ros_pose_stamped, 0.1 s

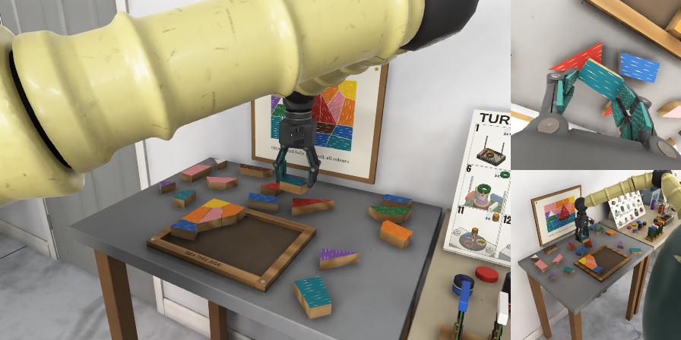R 824 -256 75, 1 0 -100, -12 99 0, 68. Base. Camera 0 -597 455, 81 45 -38, 48 -87 -1
pose: {position: {x: 0.8244, y: -0.2557, z: 0.0752}, orientation: {x: -0.059, y: 0.998, z: -0.002, w: 0.007}}
gripper: {position: 0.0683}
base: {forward: 0.0000, left: 0.0000, turn_left: 0.000}

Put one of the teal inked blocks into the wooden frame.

pose: {position: {x: 0.7863, y: -0.2394, z: 0.0748}, orientation: {x: -0.265, y: 0.964, z: 0.001, w: 0.000}}
gripper: {position: 0.0632}
base: {forward: 0.0001, left: 0.0000, turn_left: 0.000}
